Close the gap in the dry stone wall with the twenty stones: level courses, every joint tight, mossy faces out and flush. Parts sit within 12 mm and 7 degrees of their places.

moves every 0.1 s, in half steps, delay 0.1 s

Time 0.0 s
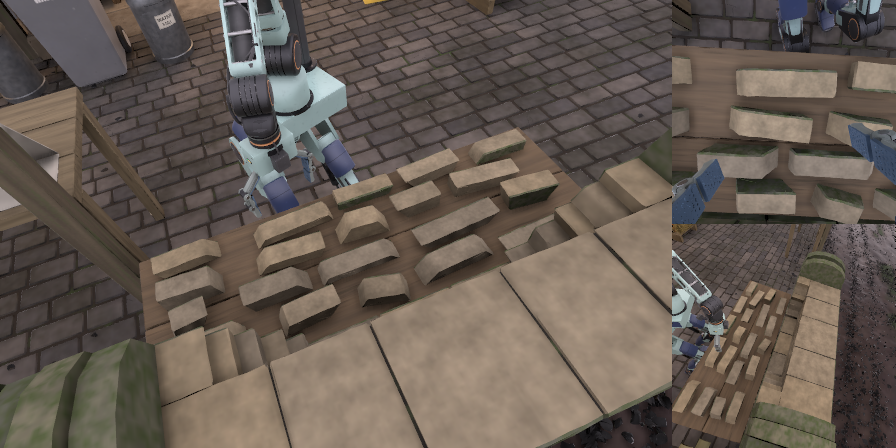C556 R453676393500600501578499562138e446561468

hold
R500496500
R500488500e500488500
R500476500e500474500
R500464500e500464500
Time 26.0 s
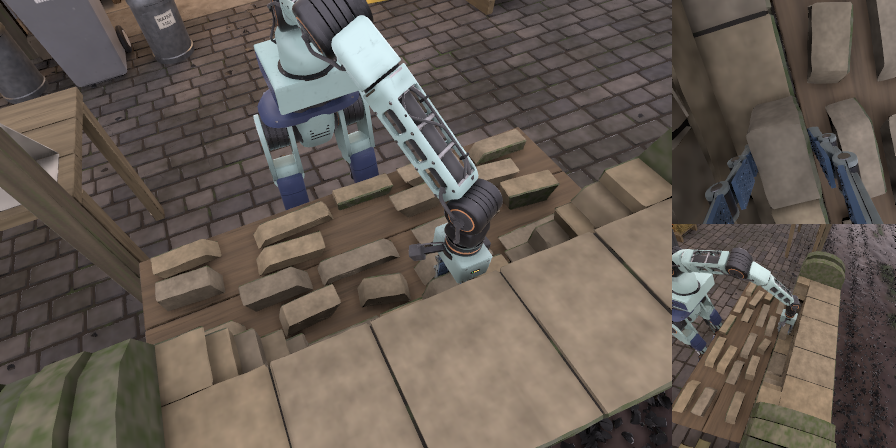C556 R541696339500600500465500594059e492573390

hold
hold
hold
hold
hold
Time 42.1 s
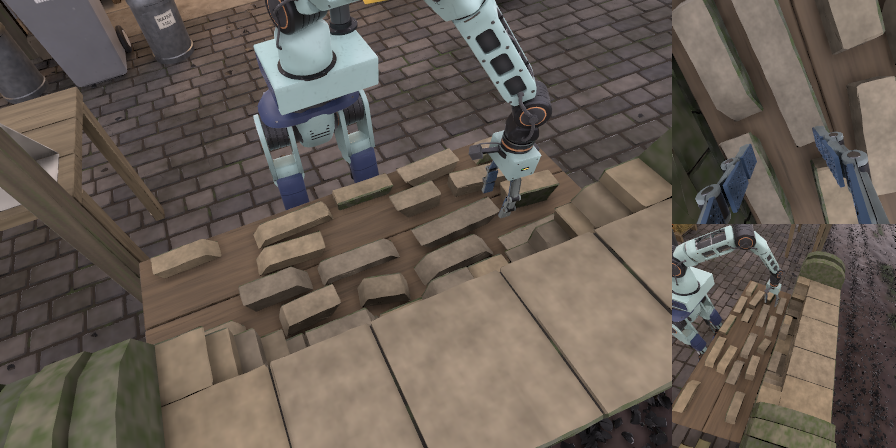C556 R582699400500600500475500597071e523563412

R592514561501502498500
R591516559501504498500
R582516555
R566512545
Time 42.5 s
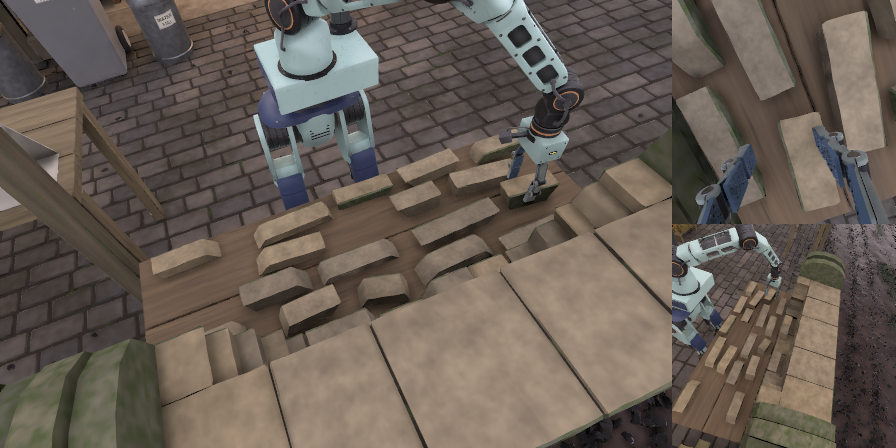C556 R601703413499600500477500597071e536572420

R548508533498502499500
R525504517
hold
R498500499501500498500
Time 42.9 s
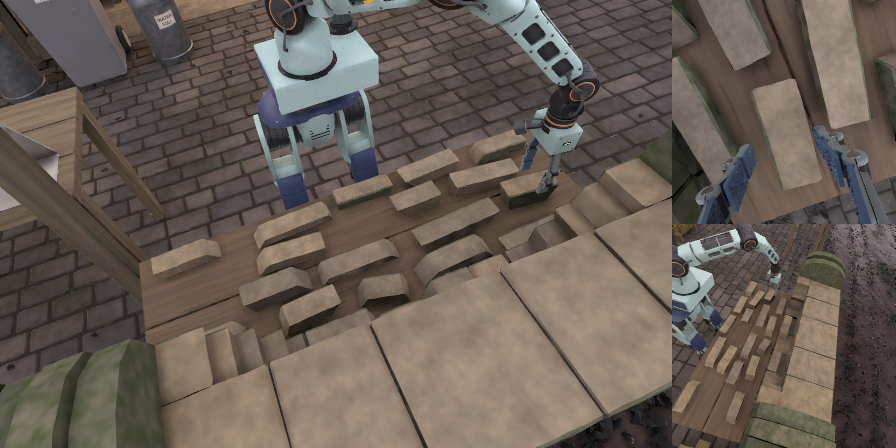C556 R610704419500600499478501597071e543578426

hold
R500502500
R502516501500498500500
R503532502
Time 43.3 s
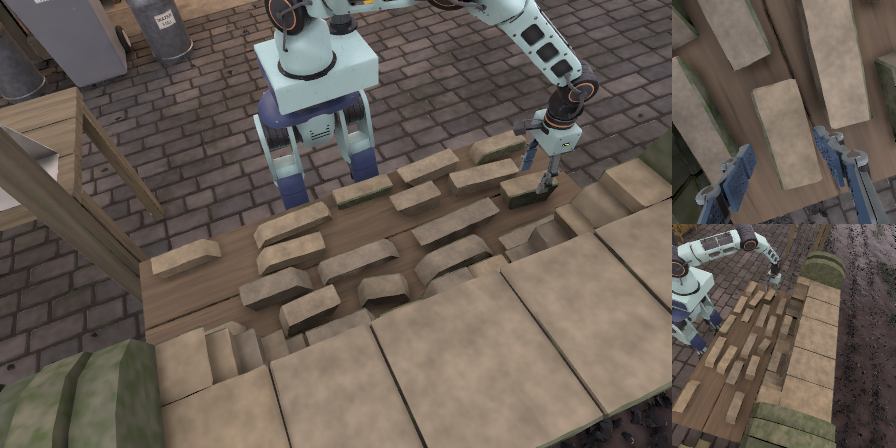C556 R610705419500600500478500597071e543578426

R502542501
R502542501
R500536500
R500528500
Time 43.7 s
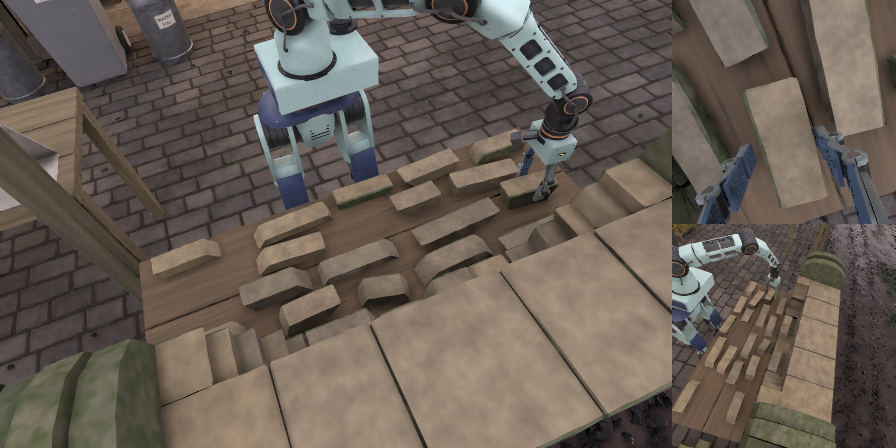C556 R610714419500600500477500597071e545584426

R501514498
R500506500
hold
R500500500500500500473
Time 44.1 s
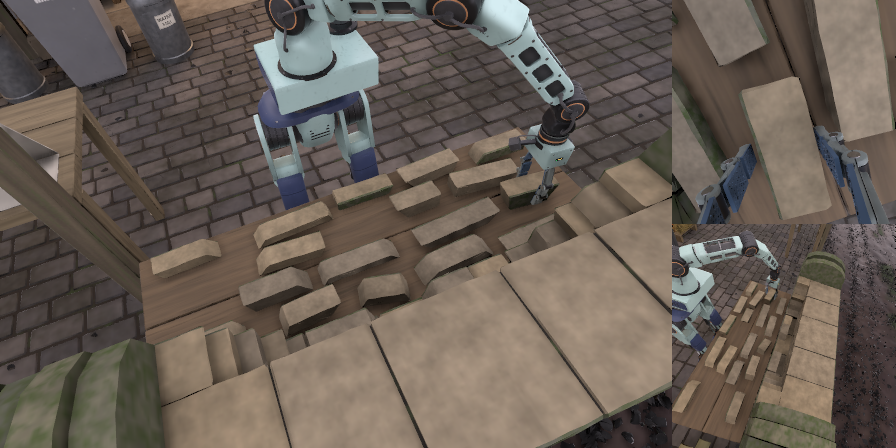C556 R610716419500600500477500597071e545587426

hold
hold
hold
hold
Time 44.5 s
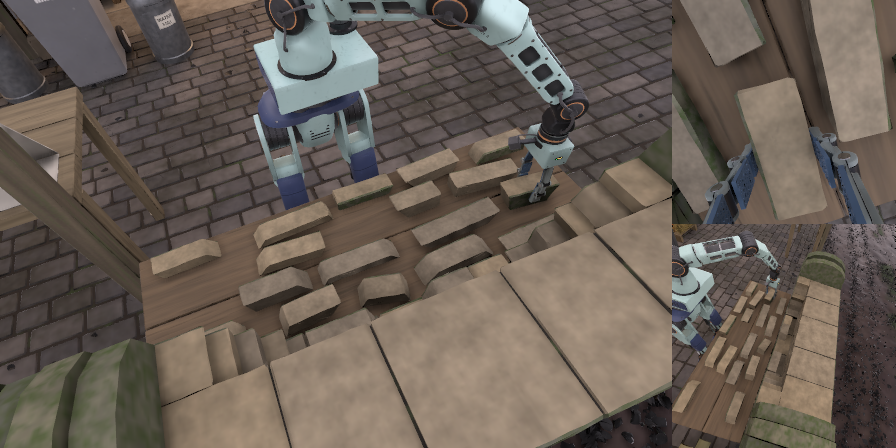C556 R610716420500600500477499597059e545587426

hold
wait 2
R501474493
R501446493
R504412498
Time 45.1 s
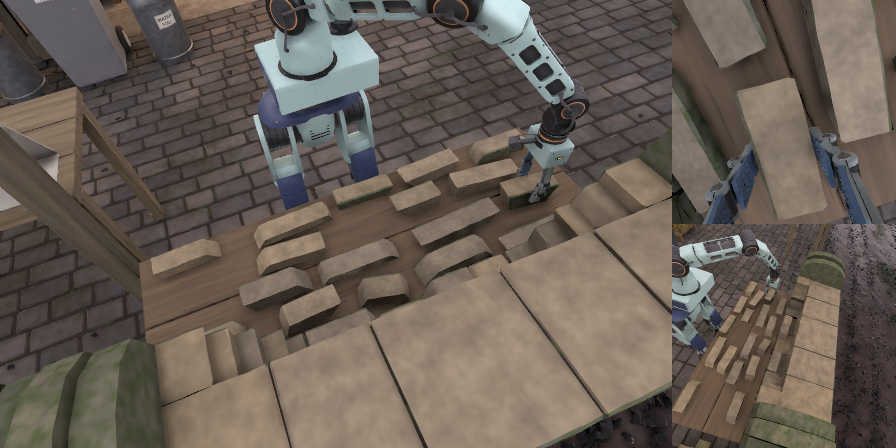C556 R610714419499600500477500597059e545586426

R500392500500502500500
R487396490500516500500e468428495
R469412478500534500500
R452444470500550500500
